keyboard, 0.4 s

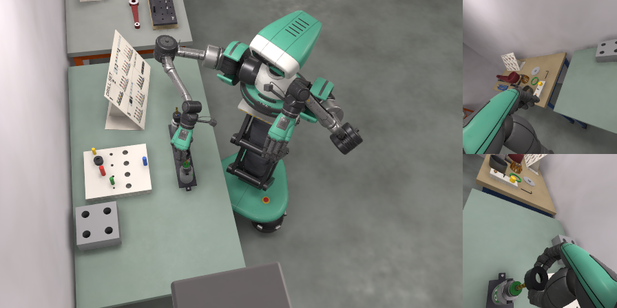R -74 1602 975, 0 100 0, -36 0 -93, 35, tips 14 21 124, 24 71 125, 6 71 126, -10 43 56, -22 42 51. L 245 1295 844, 0 100 0, 47 0 88, 96, tips 15 12 123, 21 -106 124, 4 -106 125, -13 -107 122, -28 -104 102. Base. Camera 1834, 7 85 52, 100 -8 0

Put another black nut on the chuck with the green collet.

R> d2 f20 w1 x15
